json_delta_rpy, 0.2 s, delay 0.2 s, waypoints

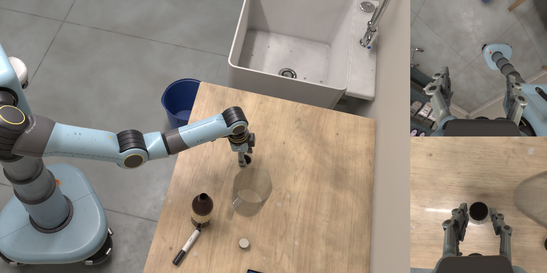R 656 -471 929, 20 -16 -97, -65 -76 -1, 46. L 268 331 1287, 0 0 -100, 0 -100 0, 104. Camera 80 -999 2307, 31 41 -85, 85 -53 5

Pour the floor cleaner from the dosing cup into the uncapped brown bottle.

{"right": {"position": {"x": -0.3, "y": -0.6, "z": 39.2}, "rotation": {"roll": -0.3, "pitch": 0.1, "yaw": -0.2}, "grip": 0.40}, "left": {"position": {"x": -0.4, "y": 0.1, "z": -0.1}}}
